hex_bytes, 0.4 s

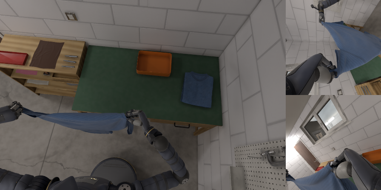R -85 864 219, -95 26 19, 15 -15 98, 0, tips 11 45 122, 21 46 124, 3 51 127, -13 47 122, -27 49 110. L -625 850 252, -4 72 69, -100 2 -8, 0, tips 16 -43 124, 22 -53 127, 4 -47 125, -13 -47 121, -27 -49 110. Base. Camera 2361, 0 93 36, 100 0 0

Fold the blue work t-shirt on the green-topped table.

4667FE9358BB6DB5A6FF28008008008008008008008008008008008008008008009EB7E0AF07B286E724FFF800800800800800800800800800800800800800800800800800800
